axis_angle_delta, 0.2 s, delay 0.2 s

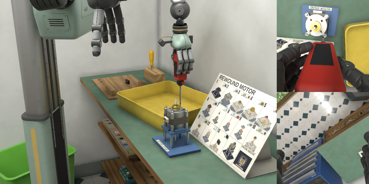R 362 -561 1349, 0 0 -100, 0 100 0, 126, tips 0 -75 145, 23 74 147, 0 74 147, -23 74 147. L 489 24 1124, 1 -3 -100, -54 84 -3, 35, tips 0 26 144, 23 -25 146, 0 -27 146, -23 -24 146. Base. Camera 628 -1426 1528, -20 92 -32, 98 20 -3

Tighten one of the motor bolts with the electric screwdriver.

right position: 0.0 0.0 0.0; rotation: -0.99 0.15 -0.03 0.1
left position: -0.1 0.1 -0.4; rotation: 0.08 0.96 -0.27 0.1; gripper: 2.1; thumb: 0.0 -3.6 -1.7; index: 0.0 2.3 -0.8; middle: 0.0 2.6 -0.9; ring: 0.0 2.3 -0.9
base: 0.0 0.0 0.0
